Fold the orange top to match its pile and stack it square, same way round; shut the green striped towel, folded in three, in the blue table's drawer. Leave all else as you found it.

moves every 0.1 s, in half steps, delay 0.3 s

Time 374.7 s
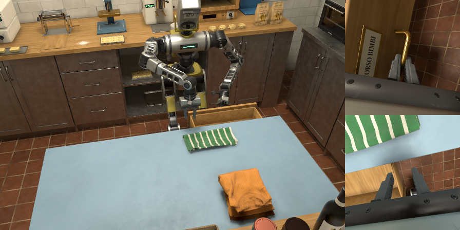C538 R520762577502599490402500481040e461694624 L572810640475563427486572568010e614763746

L496504520
L494504521
L496504520
L496504520
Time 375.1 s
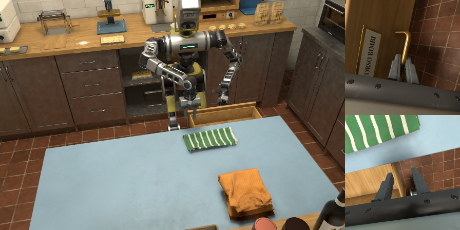C538 R520762577502599490402500481040e461694624 L571810643475563427486573567010e612763749

L496504520
L496504520
L495504523
L496504520
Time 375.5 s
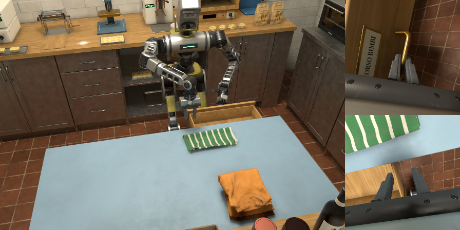C538 R520762577502599490402500481040e461694624 L571810645475563427486573567010e610762751

L496504520
L496504520
L496504520
L496504520
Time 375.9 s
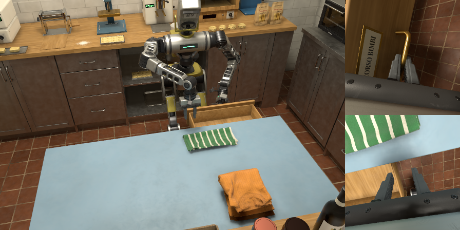C538 R520762577502599490402500481040e461694624 L570810647475563427486573567010e609762754

L496504520
L496504520
L496504520
L496504520
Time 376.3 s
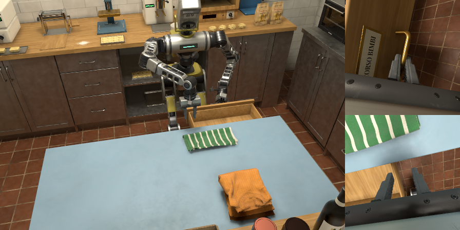C538 R520762577502599490402500481040e461694624 L570810650475563427486573567010e607761757

L497504522
L495504523
L496504520
L496504520
